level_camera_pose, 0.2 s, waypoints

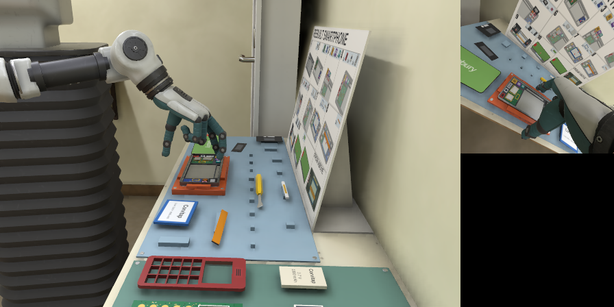R -78 253 725, 0 100 0, 100 0 -5, 95, tips 16 -8 124, 24 100 126, 6 104 125, -10 40 66, -21 39 60. Base. Camera 1132, 0 34 94, 100 0 0
R481563431500600500600500495095t500500500i500500500m500500500r500500500l500500500 B500500500

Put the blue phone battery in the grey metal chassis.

R480563425500600500597500476088t499504500i500499500m500496500l501500499
